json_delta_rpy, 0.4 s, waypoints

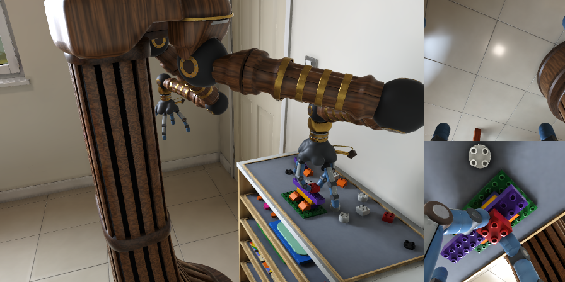R 488 -225 102, 0 0 -100, -99 10 0, 25, tips 0 -22 177, 120 0 176, 0 23 178, -116 0 177. L 251 730 15, 0 0 -100, 86 -50 0, 195, tips 0 110 179, 110 0 179, 0 -110 179, -110 0 179. Base. Camera -238 -1031 767, 36 83 -42, 91 -41 -4

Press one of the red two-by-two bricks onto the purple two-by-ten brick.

{"right": {"position": {"x": 0.5, "y": -0.7, "z": -6.0}, "grip": 0.05, "thumb": {"thumb_x": 0.0, "thumb_y": 25.6, "thumb_z": -16.4}, "index": {"index_x": 0.2, "index_y": 0.0, "index_z": -0.1}, "middle": {"middle_x": 0.0, "middle_y": -37.4, "middle_z": -25.9}, "ring": {"ring_x": 0.2, "ring_y": 0.0, "ring_z": -0.4}}, "left": {"position": {"x": -0.1, "y": -0.2, "z": 0.2}}, "base": {"forward": 0.1, "left": 0.2, "turn_left": 0.0}}
